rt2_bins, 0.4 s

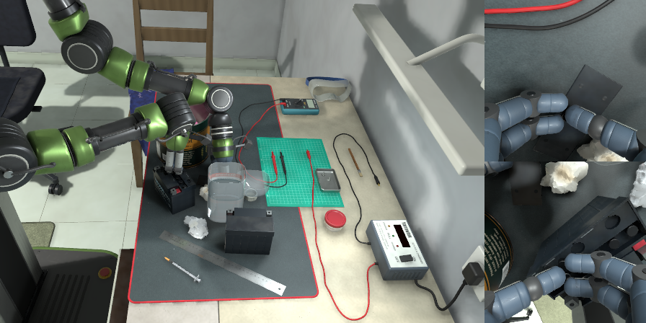R 432 101 88, -7 -2 -100, -3 -100 2, 0, tips 0 -9 130, 12 8 132, -12 6 130. L 553 150 6, 0 0 -100, 26 -97 0, 0, tips 0 9 130, 12 -7 130, -12 -8 132. Base. Camera 555 -709 862, 5 74 -67, 100 0 7

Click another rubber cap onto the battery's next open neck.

0 128 128 128 128 128 128 255 128 130 128 128 126 128 128 126 128 128 128 128 128 128 128 255 128 127 128 128 130 127 128 130 127 128 128 128
